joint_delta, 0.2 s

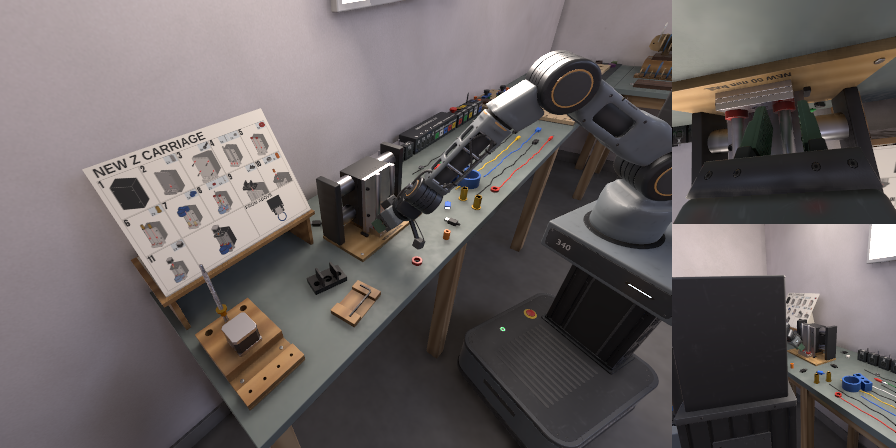R joints 30 47 96 -84 25 115, 522 -361 60, 23 -61 -75, 94 34 1, 34. Torso joints 479. Base. Camera 921 276 637, -29 -74 -61, -90 42 -8

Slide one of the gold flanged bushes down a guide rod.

R495452560516502507500
